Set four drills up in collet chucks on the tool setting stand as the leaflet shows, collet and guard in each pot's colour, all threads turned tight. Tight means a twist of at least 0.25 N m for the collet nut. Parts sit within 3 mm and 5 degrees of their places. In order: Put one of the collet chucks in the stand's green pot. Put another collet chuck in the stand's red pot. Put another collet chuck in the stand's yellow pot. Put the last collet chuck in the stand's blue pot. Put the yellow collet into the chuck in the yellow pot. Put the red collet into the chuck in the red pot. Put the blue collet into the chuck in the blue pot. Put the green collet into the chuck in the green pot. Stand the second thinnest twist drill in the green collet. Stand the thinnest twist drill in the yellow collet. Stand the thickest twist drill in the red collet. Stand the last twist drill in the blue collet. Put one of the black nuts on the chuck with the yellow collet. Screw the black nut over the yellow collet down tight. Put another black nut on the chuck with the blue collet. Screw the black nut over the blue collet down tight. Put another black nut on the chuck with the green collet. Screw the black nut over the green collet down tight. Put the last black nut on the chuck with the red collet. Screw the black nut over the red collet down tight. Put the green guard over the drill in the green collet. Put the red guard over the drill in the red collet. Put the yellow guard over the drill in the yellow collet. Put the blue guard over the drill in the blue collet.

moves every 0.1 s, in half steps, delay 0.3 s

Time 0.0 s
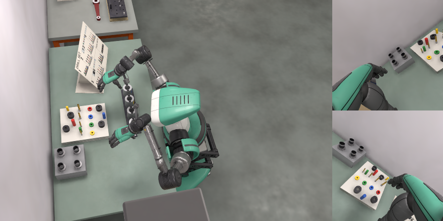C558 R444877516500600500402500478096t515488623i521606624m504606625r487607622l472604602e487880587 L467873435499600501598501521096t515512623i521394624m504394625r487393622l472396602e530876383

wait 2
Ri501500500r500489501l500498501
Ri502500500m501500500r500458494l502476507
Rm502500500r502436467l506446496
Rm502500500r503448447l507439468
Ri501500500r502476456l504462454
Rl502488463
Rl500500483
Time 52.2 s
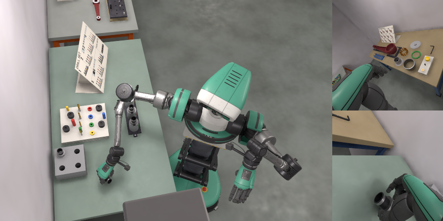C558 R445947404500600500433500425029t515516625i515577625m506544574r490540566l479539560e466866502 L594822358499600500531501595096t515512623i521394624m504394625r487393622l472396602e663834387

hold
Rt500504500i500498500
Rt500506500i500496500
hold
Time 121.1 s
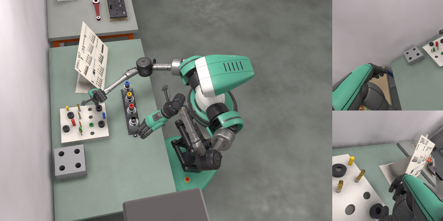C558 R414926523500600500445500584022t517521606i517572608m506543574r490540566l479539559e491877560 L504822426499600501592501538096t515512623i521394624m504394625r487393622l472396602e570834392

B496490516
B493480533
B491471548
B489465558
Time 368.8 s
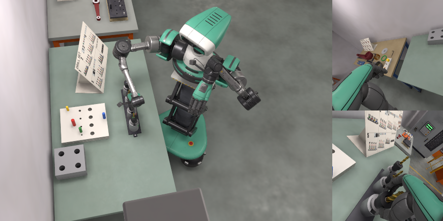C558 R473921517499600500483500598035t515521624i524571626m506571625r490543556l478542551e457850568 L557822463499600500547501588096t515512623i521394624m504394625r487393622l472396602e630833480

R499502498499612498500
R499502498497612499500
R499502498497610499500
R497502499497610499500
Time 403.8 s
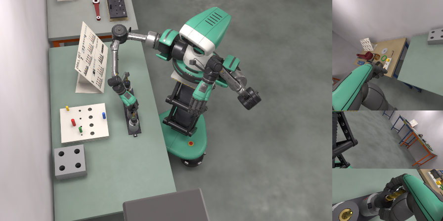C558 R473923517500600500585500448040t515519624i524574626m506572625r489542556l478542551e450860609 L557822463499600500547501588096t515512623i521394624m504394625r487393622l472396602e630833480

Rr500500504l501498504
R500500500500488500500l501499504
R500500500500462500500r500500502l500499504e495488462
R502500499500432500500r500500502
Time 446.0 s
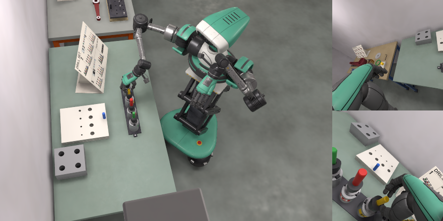C558 R468909539500600500406500465026t515526624i524568626m507567625r490540564l479539558e481859634 L562822473499600500561501579096t515512623i521394624m504394625r487393622l472396602e637833477

R441508453
R432528444e489492444
R431540443501500502500e489496440
R432546444e492502440
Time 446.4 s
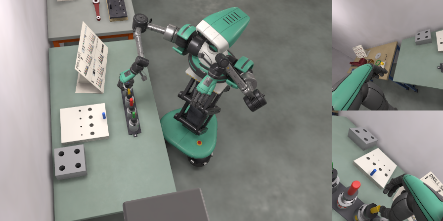C558 R463902536500600500406500465029t515525624i524569625m507569625r490540566l479539559e480857630 L562822473499600500561501579096t515512623i521394624m504394625r487393622l472396602e637833477

R433552446e494510441
R433552446e497512437
R435554449
R442552454
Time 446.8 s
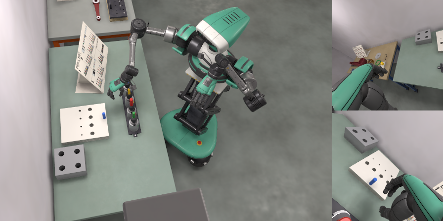C558 R449910523501600501406501465030t515525624i524569626m507569625r490540566l479539560e478856618 L562822473499600500561501579096t515512623i521394624m504394625r487393622l472396602e637833477

R452548460
R466540473
R480532484
R490518494
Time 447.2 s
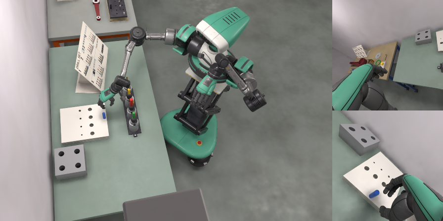C558 R435921512501600501406501465030t515525624i524569626m507569625r490540566l479539560e478859603 L562822473499600500561501579096t515512623i521394624m504394625r487393622l472396602e637833477

hold
hold
hold
R502510499
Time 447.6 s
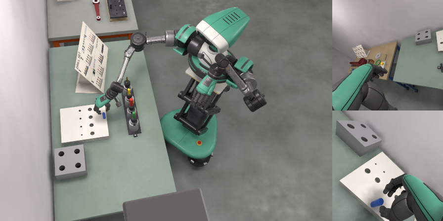C558 R430928508501600501406501465030t515525624i524569626m507569625r490540566l479539560e479863597 L562822473499600500561501579096t515512623i521394624m504394625r487393622l472396602e637833477

R502522499
R500528500
R500526500
R500522500
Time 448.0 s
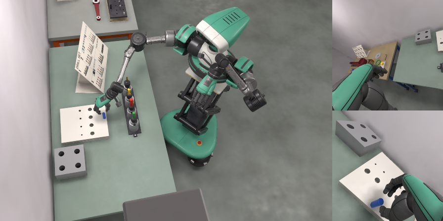C558 R430928508500600500406500465030t515525624i524569626m507569625r490540566l479539560e479863597 L562822473499600500561501579096t515512623i521394624m504394625r487393622l472396602e637833477

R500518500
R501512502
hold
hold
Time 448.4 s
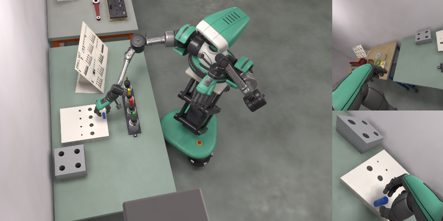C558 R430934507500600500406500465030t515525624i524569626m507569625r490540566l479539560e479865596 L562822473499600500561501579096t515512623i521394624m504394625r487393622l472396602e637833477

R500498500t500502501i500497500m500497500
Rt500504501i500494500m500495500
Rt500504500
Rt500506500i500494500m500495500
Rt500505500i500494500m500495500
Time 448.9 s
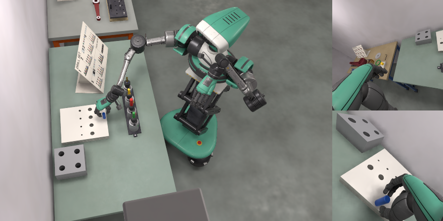C558 R430936508500600500406500465029t515525624i524568626m507568625r490540566l479539560e479866595 L562822473499600500561501579096t515512623i521394624m504394625r487393622l472396602e637833477

Rt500504500i500494500m500495500
Rt500505500i500494500m500495500
Rt500500499i500499499m500495500
Rt500504499i499497499m500499500
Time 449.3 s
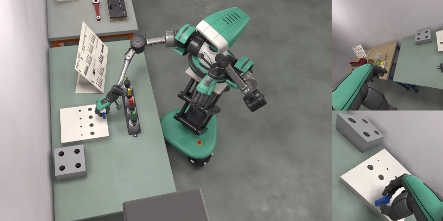C558 R430936507500600500406500465016t515531625i524561626m507562625r490540566l479539560e479866595 L562822473499600500561501579096t515512623i521394624m504394625r487393622l472396602e637833477

Rt501509497i499496498m499498498r500500498l500500498
Rt501508498m499500499r500500497
Rm500498499l500500497
Rm500498499r500500497
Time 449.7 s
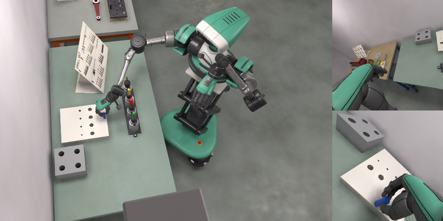C558 R430935507500600500406500465014t515530625i524558626m507558626r490540566l479539560e479866595 L562822473499600500561501579096t515512623i521394624m504394625r487393622l472396602e637833477

Rr500500497l501501498
hold
R500496500r500501498l500501498
R501480502
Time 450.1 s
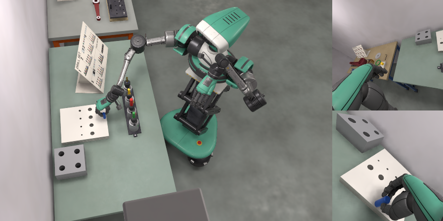C558 R430936507500600500406500465012t515532624i524558626m506559625r490540563l478539556e479866595 L562822473499600500561501579096t515512623i521394624m504394625r487393622l472396602e637833477

R505460509r500501498
R515442523500502500500m500497499l500500499
R527432540t501507499r500501499
R536432556500504500500t501507498i499495499r500501499
